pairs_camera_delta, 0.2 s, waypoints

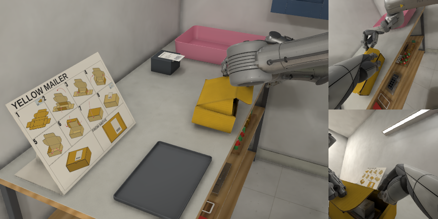R 265 -141 1392, -54 80 -26, -73 -60 -33, 1, tips 17 39 134, 24 54 132, 6 60 135, -11 56 129. L 406 -41 1258, 2 88 47, 56 38 -73, 40, tips 30 -105 101, 28 -155 105, 5 -166 110, -19 -157 105. Base. Camera 1512, 2 -85 -52

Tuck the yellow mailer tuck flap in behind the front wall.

R: position x=+0 y=-2 z=+1 rotation rx=-0.1 ry=+0.2 rz=-0.4 grip=-1 thumb thumb_x=-8 thumb_y=+30 thumb_z=-13 index index_x=-1 index_y=-3 index_z=-1 middle middle_x=-1 middle_y=-9 middle_z=-4 ring ring_x=+0 ring_y=+1 ring_z=+0 | L: position x=-7 y=+12 z=+12 rotation rx=-0.6 ry=+0.4 rz=-0.6 grip=-5 thumb thumb_x=+0 thumb_y=+0 thumb_z=+0 index index_x=+1 index_y=+0 index_z=+0 middle middle_x=+0 middle_y=+10 middle_z=+11 ring ring_x=+0 ring_y=+0 ring_z=+0 | base forward=+0 left=+0 turn_left=+0.0
